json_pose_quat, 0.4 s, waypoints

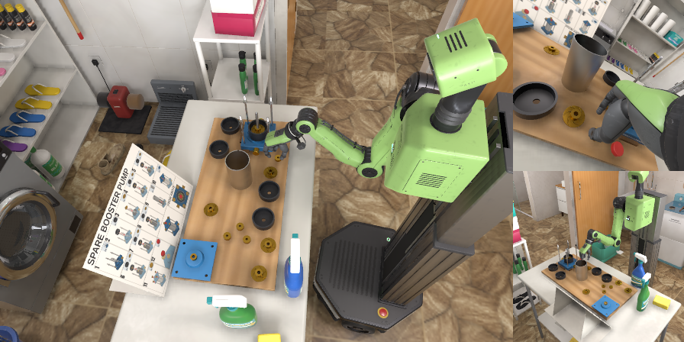R 492 -122 76, 0 7 -100, 100 2 0, 19, tips 15 23 124, 15 70 125, 6 44 74, -10 40 66. Base. Camera 292 616 1169, 19 -51 -84, -96 -26 -7
{"arm": {"position": [0.492, -0.122, 0.076], "rotation": [0.024, -0.699, -0.715, -0.025], "gripper": 0.019, "thumb": [0.015, 0.023, 0.124], "index": [0.015, 0.070, 0.125], "middle": [0.006, 0.044, 0.074], "ring": [-0.010, 0.040, 0.066]}, "base": [0.000, 0.000, 0.000]}

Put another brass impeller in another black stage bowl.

{"arm": {"position": [0.492, -0.123, 0.076], "rotation": [0.022, -0.699, -0.714, -0.024], "thumb": [0.014, 0.023, 0.124], "middle": [0.006, 0.043, 0.074]}, "base": [0.000, 0.000, 0.081]}
